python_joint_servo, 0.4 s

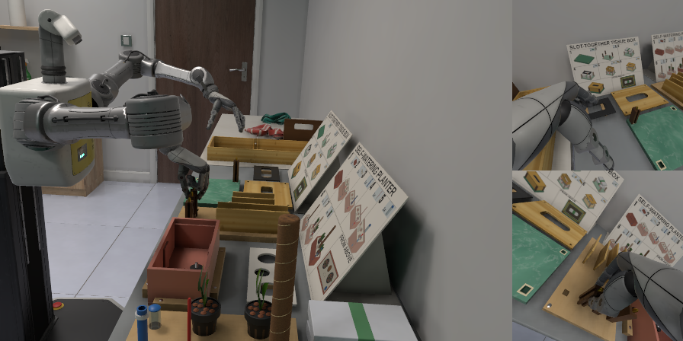R joints 88 58 -75 135 -119 93 -76, 464 -128 84, -1 0 -100, 99 -14 0, 5, tips 16 35 134, 18 64 135, 6 47 76, -11 44 67. L joints 56 102 -60 108 -57 37 -165, 548 339 184, -4 -50 -87, -100 7 0, 104, tips 9 10 133, 25 -112 135, 7 -113 135, -11 -113 131. Torso joints 571. Base. Camera 536 -1301 539, 8 95 -30, 100 -7 5
right.servo_j([1.529, 1.010, -1.311, 2.361, -2.078, 1.616, -1.322])
right.gripper.move(0.005)
right.move_thumb(0.016, 0.035, 0.134)
right.move_index(0.018, 0.064, 0.135)
right.move_middle(0.006, 0.047, 0.076)
right.move_ring(-0.011, 0.044, 0.067)
left.servo_j([0.972, 1.788, -1.050, 1.888, -0.998, 0.648, -2.880])
left.gripper.move(0.104)
left.move_thumb(0.009, 0.010, 0.133)
left.move_index(0.025, -0.112, 0.135)
left.move_middle(0.007, -0.113, 0.135)
left.move_ring(-0.011, -0.113, 0.131)
torso.move(0.571)
base.move(0.000, 0.000, 0.000)

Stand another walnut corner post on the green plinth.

right.servo_j([1.545, 1.015, -1.299, 2.360, -2.054, 1.621, -1.328])
right.gripper.move(0.000)
right.move_thumb(0.018, 0.057, 0.126)
right.move_index(0.021, 0.042, 0.127)
right.move_middle(0.006, 0.047, 0.071)
right.move_ring(-0.011, 0.045, 0.062)
left.servo_j([0.972, 1.790, -1.050, 1.889, -0.996, 0.647, -2.882])
